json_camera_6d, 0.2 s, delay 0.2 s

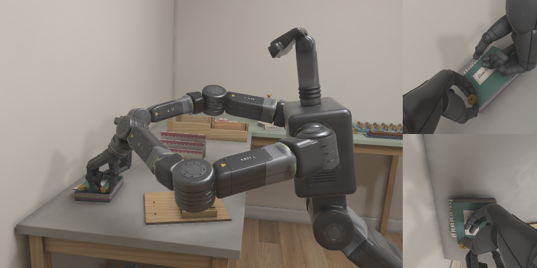R -338 120 1200, -67 45 -59, 19 87 45, 13, tips 15 33 124, 23 61 125, 6 61 125, -10 40 66, -21 39 60. L -300 164 1118, -4 97 23, 96 10 -25, 27, tips 14 -26 125, 23 -67 126, 6 -68 126, -10 -40 66, -22 -39 59. Base. Camera 477, 4 -97 -23
{"right": {"position": [-0.338, 0.120, 1.200], "rotation": [-0.715, -0.188, 0.674, 0.192, 0.874, 0.447], "gripper": 0.013, "thumb": [0.015, 0.033, 0.124], "index": [0.023, 0.061, 0.125], "middle": [0.006, 0.061, 0.125], "ring": [-0.010, 0.040, 0.066], "little": [-0.021, 0.039, 0.060]}, "left": {"position": [-0.300, 0.164, 1.118], "rotation": [0.269, -0.213, 0.939, 0.963, 0.095, -0.254], "gripper": 0.027, "thumb": [0.014, -0.026, 0.125], "index": [0.023, -0.067, 0.126], "middle": [0.006, -0.068, 0.126], "ring": [-0.010, -0.040, 0.066], "little": [-0.022, -0.039, 0.059]}, "base": [0.000, 0.000, 0.000]}

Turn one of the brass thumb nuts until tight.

{"right": {"position": [-0.338, 0.133, 1.205], "rotation": [-0.717, -0.189, 0.670, 0.181, 0.879, 0.442], "gripper": 0.021, "thumb": [0.015, 0.032, 0.124], "index": [0.023, 0.061, 0.125], "middle": [0.008, 0.077, 0.127], "ring": [-0.010, 0.040, 0.065], "little": [-0.021, 0.039, 0.059]}, "left": {"position": [-0.301, 0.165, 1.119], "rotation": [0.175, -0.220, 0.960, 0.984, 0.079, -0.161], "gripper": 0.026, "thumb": [0.015, -0.026, 0.125], "index": [0.023, -0.066, 0.126], "middle": [0.006, -0.067, 0.126], "ring": [-0.010, -0.040, 0.066], "little": [-0.021, -0.039, 0.059]}, "base": [0.000, 0.000, 0.000]}
